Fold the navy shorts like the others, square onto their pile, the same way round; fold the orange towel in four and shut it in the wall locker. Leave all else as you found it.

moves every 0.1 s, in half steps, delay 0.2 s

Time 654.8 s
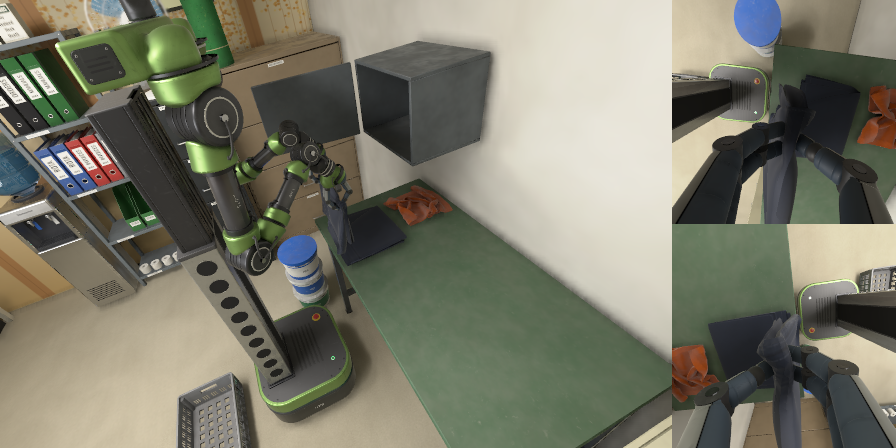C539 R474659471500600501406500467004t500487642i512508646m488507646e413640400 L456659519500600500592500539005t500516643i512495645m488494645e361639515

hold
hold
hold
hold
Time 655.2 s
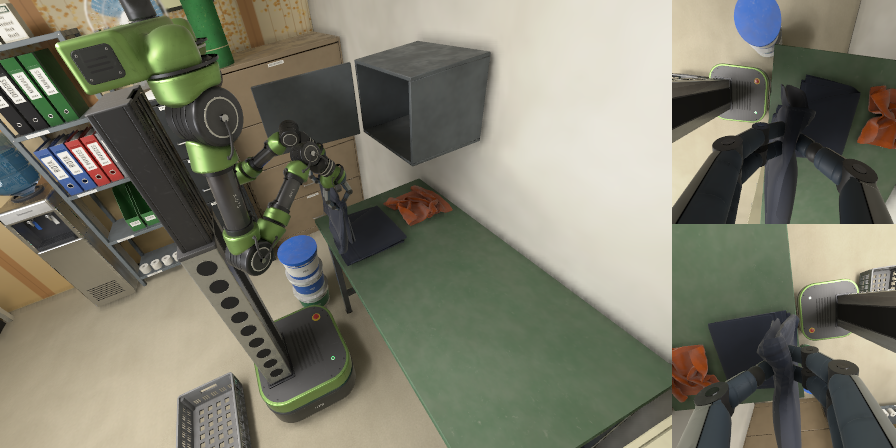C539 R474659471500600501406500467004t500487642i512508646m488507646e413640401 L456659519500600500592500539005t500516643i512495645m488494645e361639515

hold
hold
hold
hold
hold
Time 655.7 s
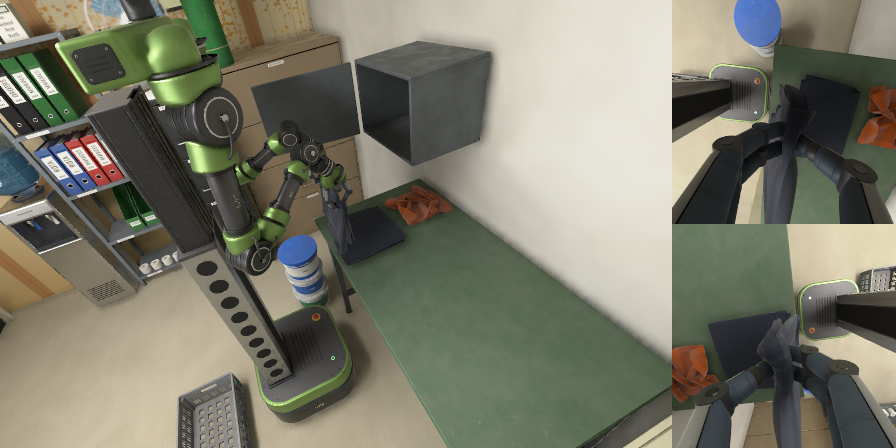C539 R474659471500600501406500467004t500487642i512508646m488507646e413640400 L456659519500600500592500539005t500516643i512495645m488494645e361639515

hold
hold
R498500499 L498502499
R497504500498498499500 L498504499500498500500
R499510502 L497510500
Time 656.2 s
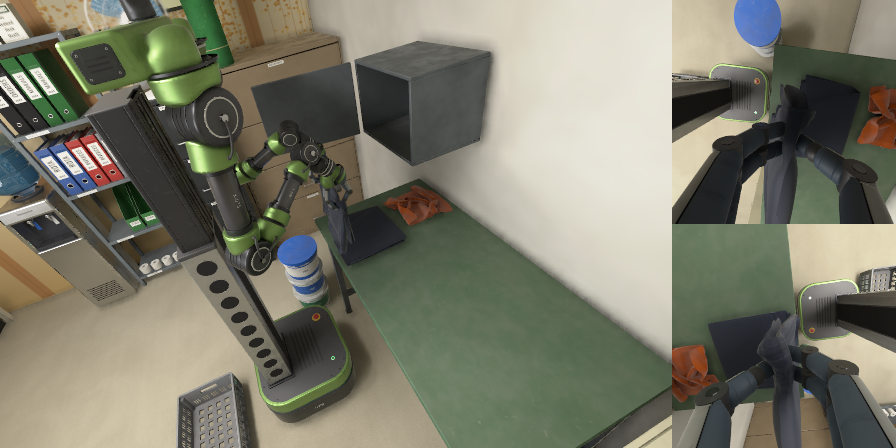C539 R474659471500600501406500467004t500487642i512508646m488507646e413640400 L456659519500600500592500539005t500516643i512495645m488494645e361639515

R499516502 L497516500
R500524503 L498524503
R503530502 L500530503
R508536506 L502536504
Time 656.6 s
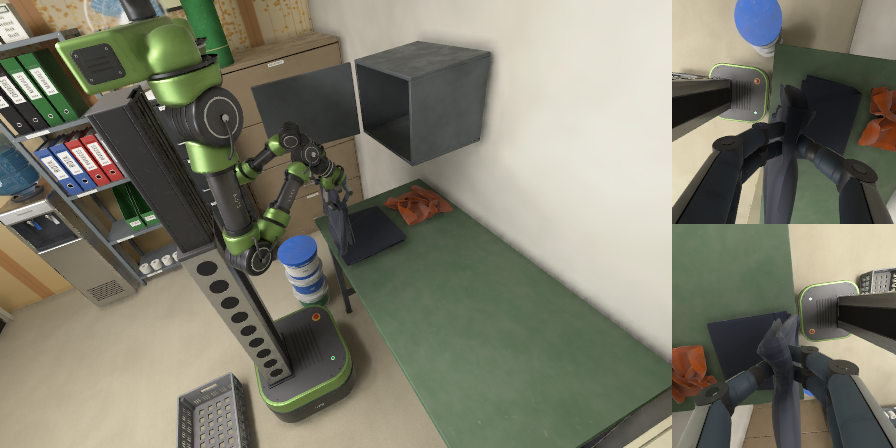C539 R475661471500600500406500466004t500487642i512508646m488507646e413640400 L456661519500600500592500540005t500516643i512495645m488494645e361638515

R514540508 L509540504
R523538509 L519540509
R529536511 L527536510
R533534512 L532534514
